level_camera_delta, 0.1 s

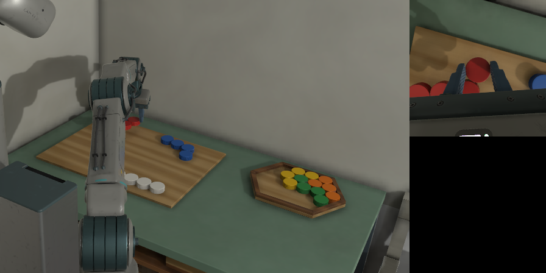R -170 837 1711, 4 92 39, 99 0 -11, 40. Base. Camera 901, 4 46 89, 100 -8 0

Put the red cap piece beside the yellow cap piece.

R543493472500528500495 B500500500
